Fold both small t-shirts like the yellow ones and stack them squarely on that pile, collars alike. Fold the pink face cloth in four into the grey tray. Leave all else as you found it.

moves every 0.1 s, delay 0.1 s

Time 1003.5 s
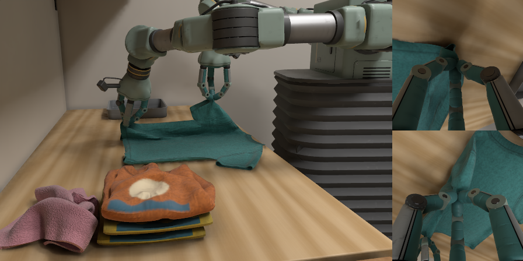C513 R512537512498599512513512402001t500491644i507504643m492504643e521463573 L451552504472589536420458542000t500505647i509495647m499495643e520492436

R508515469502500502500e498515463 L504505487507501501500
R507516472502500502500 L504505489507501501500
R506515476502500502500 L503505491506500501500
R505515481502500502500 L503505493505500501500
R505515485 L503505494504501500500
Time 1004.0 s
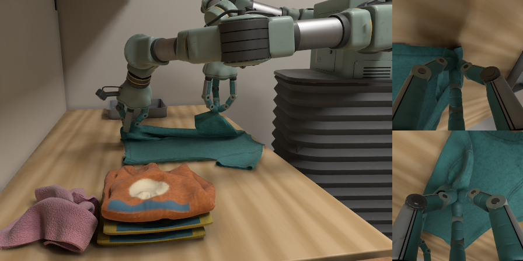C513 R514544499496599516513516402001t500491644i507504643m492504643e521467557 L452555499472585545421453539000t500505647i510495647m500495643e523497428

R504515488502500501500 L503505496504501500500
R504516489 L502504497
R503516491502499501500 L502505497503500500500
R503515492 L502505498m519517481
R502515494502500501500 L501504498502500500500
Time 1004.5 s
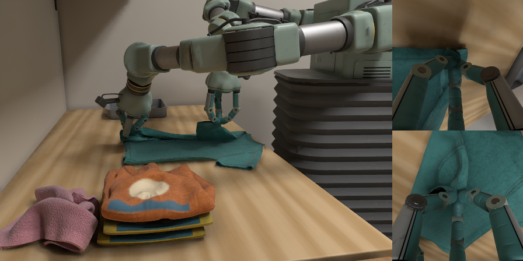C513 R516552493495598519513520403001t500491644i507504643m492504643e521473548 L452558497472582550421451537000t500502646i512502646m506494639e525502424

R502515495501500501500 L501503499502501500500t500479484i468507476m512519485
R502515496502500501500 L502504499502501500500t500485488i473502481m507519489
R502514497501500501500 L502504500502500500500
R502509498501500501500 Li472502481
Lt500500499i484495495m493512503
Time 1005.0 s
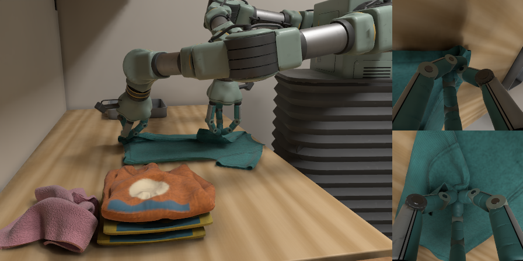C513 R516558491494597522513522403001t500491644i507504643m492504643e521477544 L452560496473581553421450536007t500493641i507510642m514492635e525504423

R501500501 Lt500502500i486493496m491511504
Lt500506503i493490500m486507508
Lt500509505i498487503m481503510
L501499500
Lt500508504
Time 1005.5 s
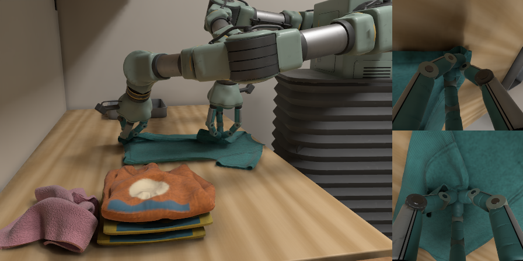C513 R516559491493597522513523403001t500491644i507504643m492504643e521477544 L452560496473580553421450535004t500497644i511509645m512494638e525504423

Li494490501
R501499502
R501499503 Lt500490496i484499494m497507500
Lt500480489i472506483m508514490
Lt500473481i463511471m518520479
